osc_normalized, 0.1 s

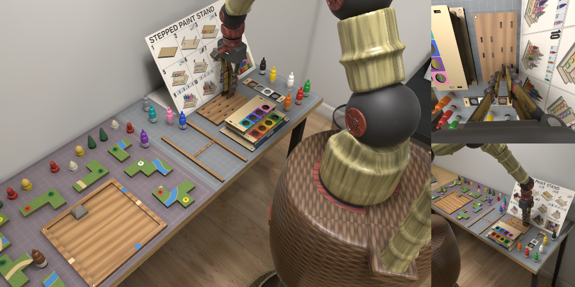R 400 -527 863, 0 0 -100, 86 -51 0, 14. Base. Camera 229 581 1722, 14 -68 -72, -98 -20 0

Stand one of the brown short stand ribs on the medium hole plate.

[0.000, -0.001, -0.003, 0.000, 0.000, 0.000, 0.78, 0.000, 0.000, 0.000]
